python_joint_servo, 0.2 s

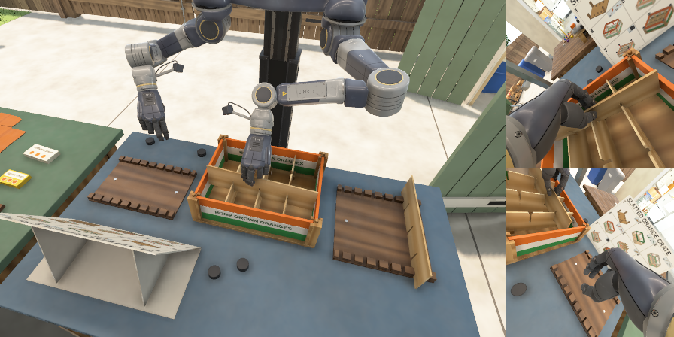R joints 86 63 -77 116 74 -76 -6, 420 -282 173, 0 0 -100, 87 50 0, 17, tips 15 31 124, 23 63 125, 7 63 125, -10 40 66, -21 39 59. L joints 21 87 -101 102 43 -80 90, 503 30 134, 6 3 -100, -100 -2 -6, 0, tips 15 -40 124, 24 -53 125, 8 -54 125, -10 -42 56, -22 -42 51. Torso joints 577. Base. Camera 1024 159 749, -67 -16 -73, -24 97 1
right.servo_j([1.494, 1.107, -1.337, 2.025, 1.298, -1.318, -0.113])
right.gripper.move(0.017)
right.move_thumb(0.015, 0.031, 0.124)
right.move_index(0.023, 0.063, 0.125)
right.move_middle(0.007, 0.063, 0.125)
right.move_ring(-0.010, 0.040, 0.066)
right.move_little(-0.021, 0.039, 0.059)
left.servo_j([0.358, 1.512, -1.755, 1.776, 0.759, -1.388, 1.575])
left.gripper.move(0.000)
left.move_thumb(0.015, -0.040, 0.124)
left.move_index(0.024, -0.053, 0.125)
left.move_middle(0.008, -0.054, 0.125)
left.move_ring(-0.010, -0.042, 0.056)
left.move_little(-0.022, -0.042, 0.051)
torso.move(0.577)
base.move(0.000, 0.000, 0.000)

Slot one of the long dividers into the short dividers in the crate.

right.move_thumb(0.015, 0.030, 0.124)
right.move_middle(0.007, 0.063, 0.126)
right.move_ring(-0.010, 0.041, 0.065)
left.servo_j([0.338, 1.509, -1.753, 1.759, 0.768, -1.417, 1.589])
left.move_thumb(0.018, -0.060, 0.116)
left.move_index(0.021, -0.042, 0.120)
left.move_middle(0.006, -0.044, 0.121)
